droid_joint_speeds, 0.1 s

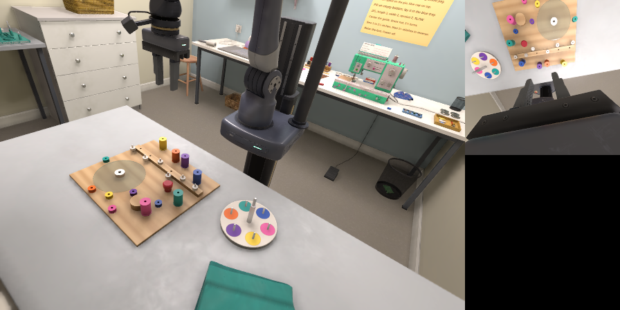R joints 15 17 85 0 79 -17, 445 -104 307, -1 -1 -100, 3 -100 1, 40. Torso joints 512. Base. Camera 889 354 546, -72 -37 -58, -54 83 14

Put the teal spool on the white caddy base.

[-0.46, 0.36, -0.19, 0.00, -0.16, 0.46, 0.64, 0.000, 0.000, 0.000, 0.00]
